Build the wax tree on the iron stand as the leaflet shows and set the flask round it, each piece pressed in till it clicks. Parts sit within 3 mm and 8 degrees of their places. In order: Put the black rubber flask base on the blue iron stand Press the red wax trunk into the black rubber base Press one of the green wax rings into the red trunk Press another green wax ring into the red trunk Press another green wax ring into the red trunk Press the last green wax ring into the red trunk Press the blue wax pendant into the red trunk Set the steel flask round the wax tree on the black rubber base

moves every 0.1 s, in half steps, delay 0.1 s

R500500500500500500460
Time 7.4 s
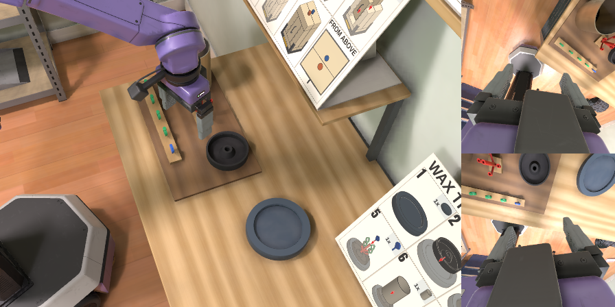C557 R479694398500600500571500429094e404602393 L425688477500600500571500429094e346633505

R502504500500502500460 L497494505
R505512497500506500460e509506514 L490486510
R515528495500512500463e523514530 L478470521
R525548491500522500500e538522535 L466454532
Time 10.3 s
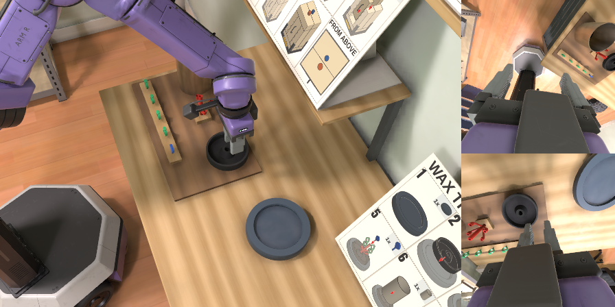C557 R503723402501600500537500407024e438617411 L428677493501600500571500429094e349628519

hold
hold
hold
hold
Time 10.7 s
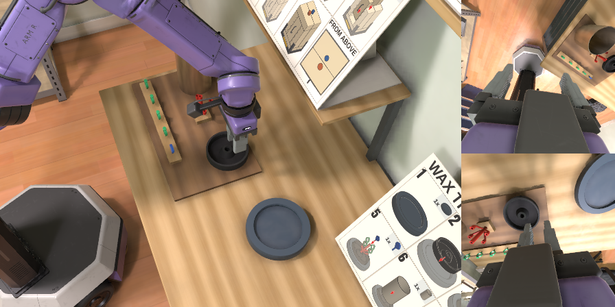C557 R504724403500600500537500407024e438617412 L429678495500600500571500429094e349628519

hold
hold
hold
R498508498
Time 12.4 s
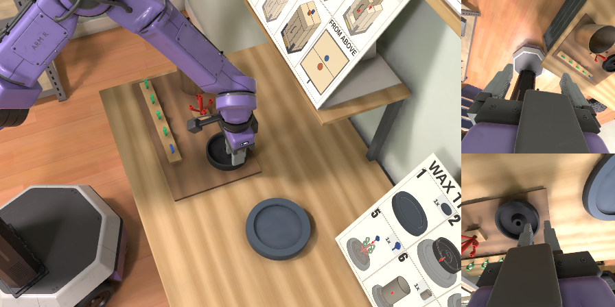C557 R504737403500600500537500407024e444623411 L429678494500600500571500429094e349628519

R498550500
R500546500
R500538498
R500524500
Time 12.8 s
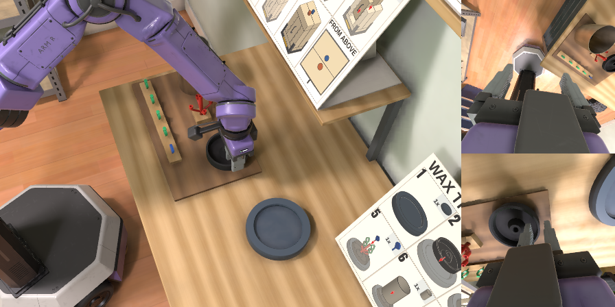C557 R503744403500600500537500407024e448627411 L429678494500600500571500429094e349628519

R500516498500502500500
hold
R502502498500502500475
hold
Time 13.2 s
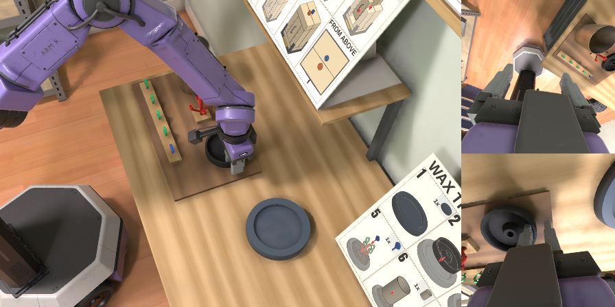C557 R503747403500600500537500407025e449628411 L429678495500600500571500429094e349628519

R500500498500500500500
hold
R502496500
R502484498
R506472490
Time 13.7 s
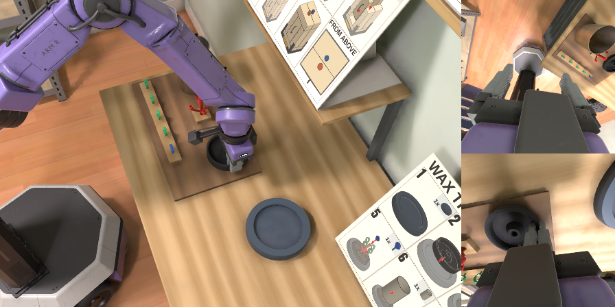C557 R503747403500600500537500407007e450628411 L429678494500600500571500429094e349628519

R519462465
R535462437e507496468
R551468407e520508451
R562476388e530520440
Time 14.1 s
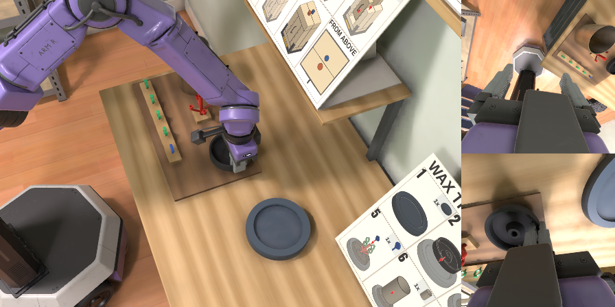C557 R506742399500600500537500407007e449626408 L429678495500600500571500429094e349628519

R566482379
R567484377
R567486377
R568488379
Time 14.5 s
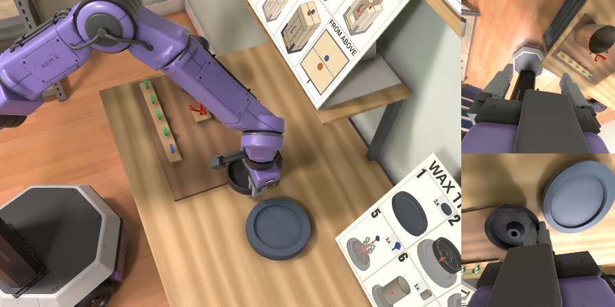C557 R517739380500600501537501407007e454631397 L429678494500600500571500429094e349628519

R563494386
R557498395
R544506419
R530510442
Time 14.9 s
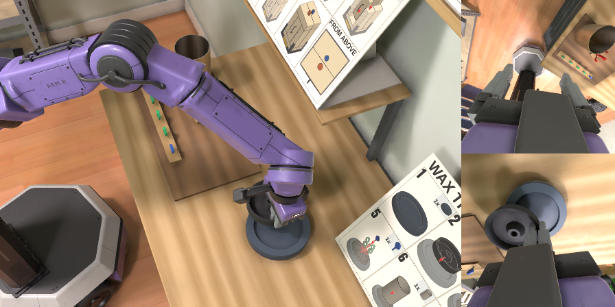C557 R528737361499600500537501407007e460640385 L429678494500600500571500429094e349628519

R518508469
R508504488
hold
hold
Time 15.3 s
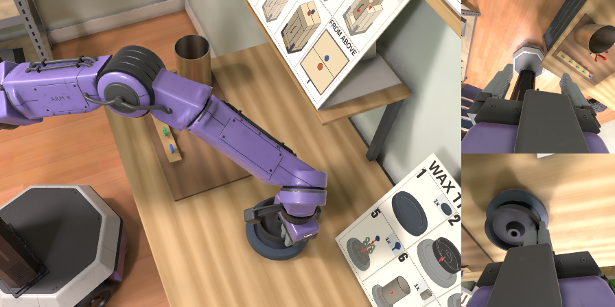C557 R532739353500600500537500407007e462646380 L429678494500600500571500429094e349628519

hold
R496510499
R496520499
R493528497
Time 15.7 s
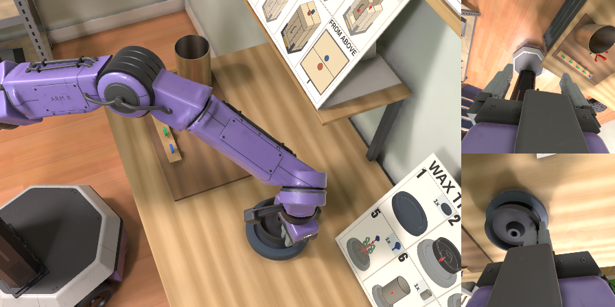C557 R532740353500600500537500407007e462646380 L429678494500600500571500429094e349628519

R496528499
R498524500
R500520500
R500516500
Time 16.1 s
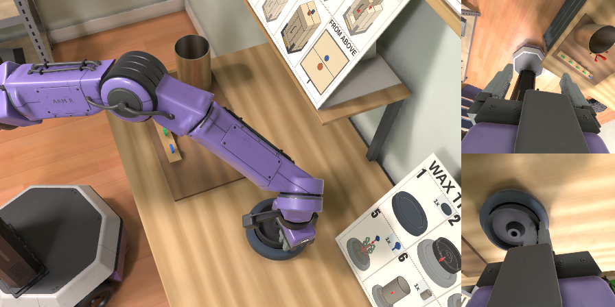C557 R531745353500600500537500407007e462649379 L429678494500600500571500429094e349628519

R498514500
R498512500
hold
hold
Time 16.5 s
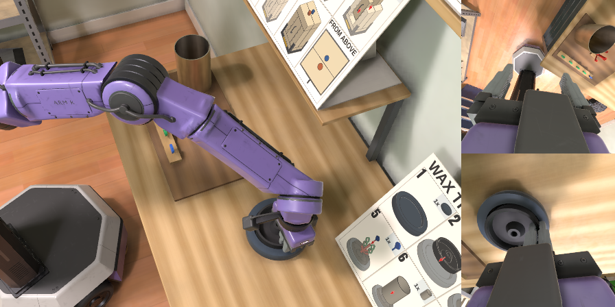C557 R531746353500600500537500407007e463650379 L429678494500600500571500429094e349628519

hold
R502500500
hold
hold
hold
R500500500
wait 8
R500500500500500500515
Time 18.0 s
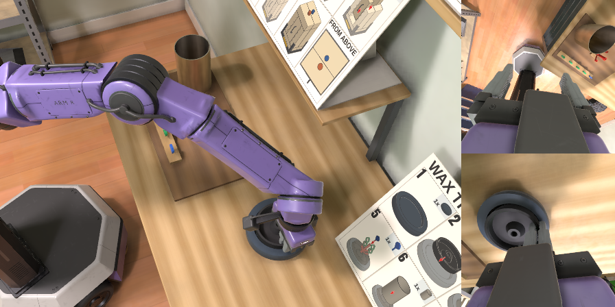C557 R531746353500600500537500407007e463650379 L429678494500600500571500429094e349628519

hold
hold
hold
R498494500
R498484500
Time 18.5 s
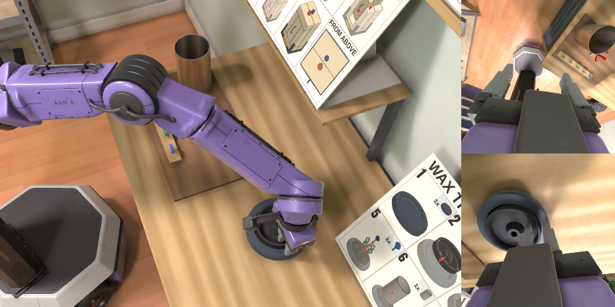C557 R531746353500600500537500407022e463650379 L429678494500600500571500429094e349628519

R493462508502496500500
R487436523502490498500
R474420549503480495500
R458424579505472495500
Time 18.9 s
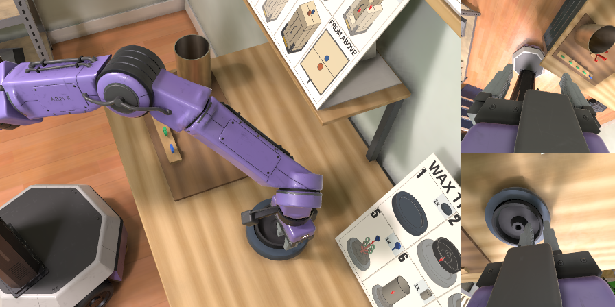C557 R530740355501600501540500408022e461646380 L429678494500600500571500429094e349628519

R445440604507466494500
R436458620507466494500
R433470625505468495506
R430478628505468495500
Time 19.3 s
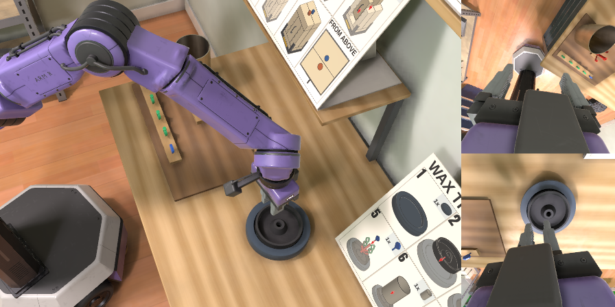C557 R522730371504600505555502417024e454629386 L429678494500600500571500429094e349628519

R430482630505470495500e445440549
R430482630507470496500e447448546
R430482630507470496500
R430482630507470496500
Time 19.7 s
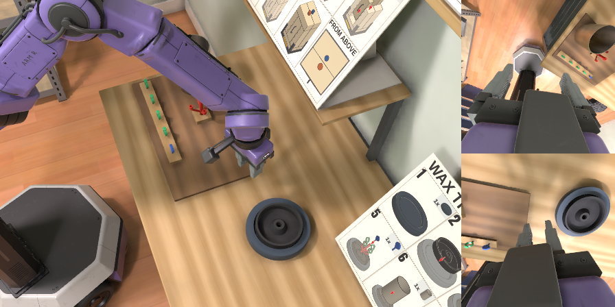C557 R510727392507599509569502428028e444618394 L429678494500600500571500429094e349628519

R430484630505470495500
R430484630505470495500
R430484630505468495500
R428484630507468494500
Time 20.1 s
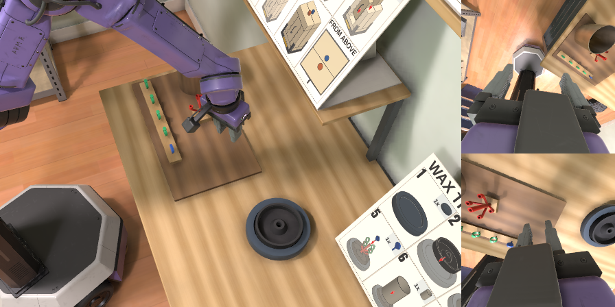C557 R499724414508599513580501440028e435612400 L429678494500600500571500429094e349628519

R431486626507468494500
R436490618507470494500
R446496600505474497500
R459506576
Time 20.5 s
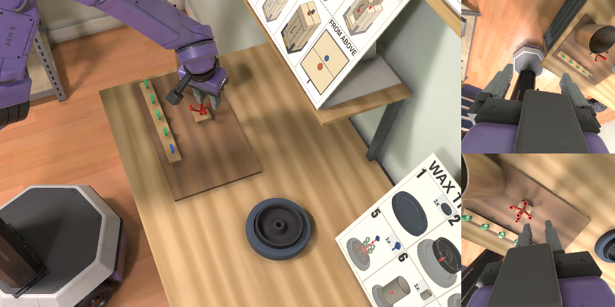C557 R488722434509598517590500456028e428608405 L429678494500600500571500429094e349628519

R474510551
hold
R494504511502498500500
Re498500502
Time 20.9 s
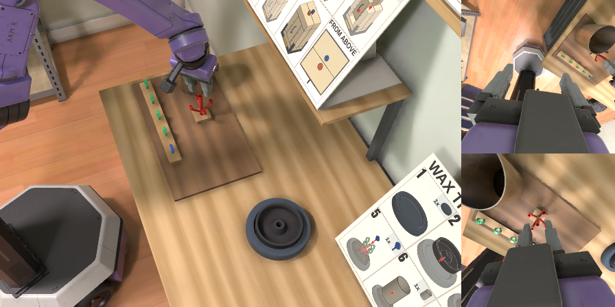C557 R483723442508598518592500460028e426608408 L429678494500600500571500429094e349628519

R498500500
hold
hold
R500514500
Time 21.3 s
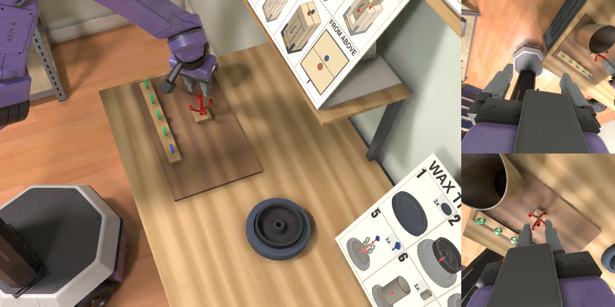C557 R483723443508598519592500461028e426608409 L429678494500600500571500429094e349628519

R498528500500502500500
R498544502
R498550502
R500548500
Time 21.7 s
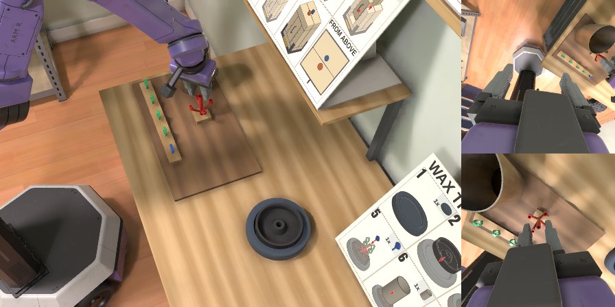C557 R483728443508598519592500460028e428609409 L429678494500600500571500429094e349628519

R500538500
R500524498
hold
hold
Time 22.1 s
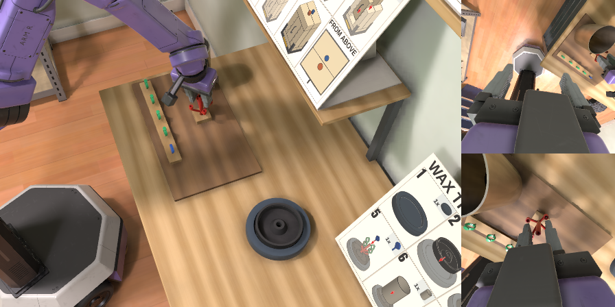C557 R483734443508598519592500460028e433613410 L429678494500600500571500429094e349628519

R498500500500500500472
hold
R500500500
hold
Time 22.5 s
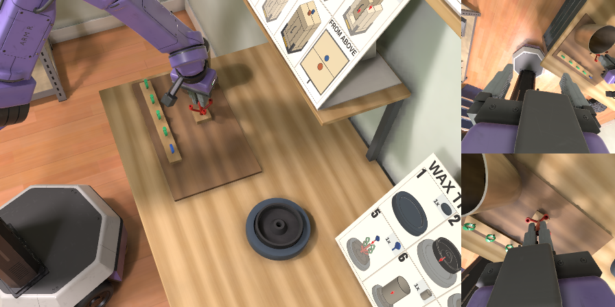C557 R483734443509598519592500460009e433613410 L429678494500600500571500429094e349628519

R500498500
R500486500
R502468500
R508446488
R516432472
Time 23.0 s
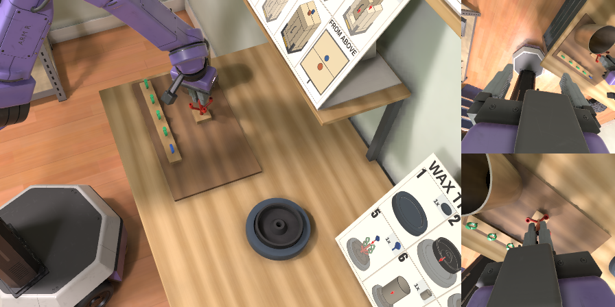C557 R483731443508598519592500460009e432612410 L429678494500600500571500429094e349628519

R534432439
R550444409e492484446
R563464386e513496438
R569482374e527506437
